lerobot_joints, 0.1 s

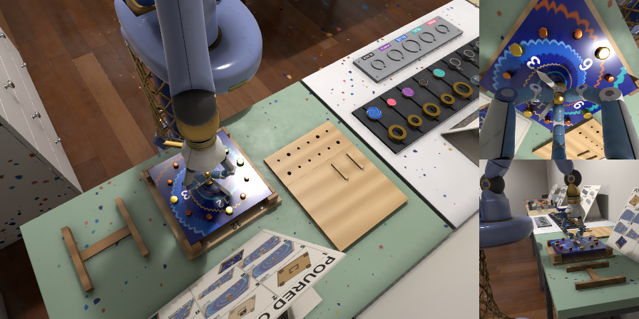R joints 27 31 1 122 -1 27 -132, 406 -166 73, 0 0 -100, -29 96 0, 17, tips 0 -17 131, 14 8 131, -15 7 132. Torso joints 586. Base. Camera 721 -294 715, -41 29 -86, 55 83 1
{"j1.pos": 27.0, "j2.pos": 31.0, "j3.pos": 1.5, "j4.pos": 122.1, "j5.pos": -1.3, "j6.pos": 26.7, "j7.pos": -131.6, "grip.pos": 12, "thumb_x.pos": 0.0, "thumb_y.pos": -17.1, "thumb_z.pos": 130.7, "index_x.pos": 14.3, "index_y.pos": 8.0, "index_z.pos": 131.2, "middle_x.pos": -14.6, "middle_y.pos": 7.3, "middle_z.pos": 131.9, "t1.pos": 586.3, "forward.pos": 0.0, "left.pos": 0.0, "turn_left.pos": 0.0}

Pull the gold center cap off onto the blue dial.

{"j1.pos": 27.0, "j2.pos": 30.9, "j3.pos": 1.5, "j4.pos": 122.1, "j5.pos": -1.3, "j6.pos": 26.9, "j7.pos": -131.6, "grip.pos": 16, "thumb_x.pos": 0.0, "thumb_y.pos": -19.5, "thumb_z.pos": 131.6, "index_x.pos": 17.2, "index_y.pos": 9.9, "index_z.pos": 132.2, "middle_x.pos": -17.6, "middle_y.pos": 9.8, "middle_z.pos": 131.9, "t1.pos": 586.4, "forward.pos": 0.0, "left.pos": 0.0, "turn_left.pos": 0.0}
